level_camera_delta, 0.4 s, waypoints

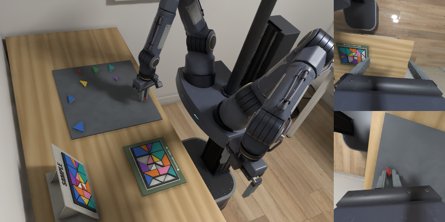R 50 973 1018, 0 100 0, -72 0 -69, 15. L 323 728 472, 0 100 0, 43 0 -90, 110. Base. Camera 1000, 12 71 69, 99 -16 0

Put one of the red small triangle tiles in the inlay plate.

R510480460500499501493 L501500500500500500500 B500500500
